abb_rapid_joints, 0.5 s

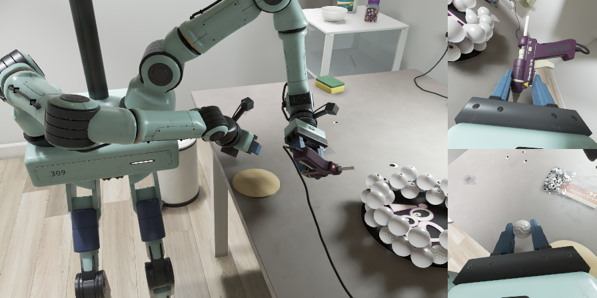R joints -24 86 52 93 123 -28 -38, 42 382 42, -49 58 -65, 76 65 0, 35. L joints 76 27 4 121 89 74 43, 245 465 93, 93 -23 -29, -6 -86 50, 43. Torso joints 288. Camera 953 92 635, -82 20 -53, 23 97 0
T_ROB_R: MoveAbsJ [-24.5,86.1,51.8,92.7,122.5,-28.3,-37.7], vmax, fine, tool0;
T_ROB_R: g_MoveTo 35.0;
T_ROB_L: MoveAbsJ [76.4,27.2,3.9,120.8,88.6,73.6,42.6], vmax, fine, tool0;
T_ROB_L: g_MoveTo 43.1;
Set_torso [288.1];

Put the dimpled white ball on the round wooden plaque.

T_ROB_R: MoveAbsJ [-32.2,68.6,33.0,100.8,123.5,-5.9,-13.5], vmax, fine, tool0;
T_ROB_R: g_MoveTo 29.2;
T_ROB_L: MoveAbsJ [76.4,27.0,4.0,120.9,88.6,73.8,42.7], vmax, fine, tool0;
T_ROB_L: g_MoveTo 33.3;
Set_torso [286.9];
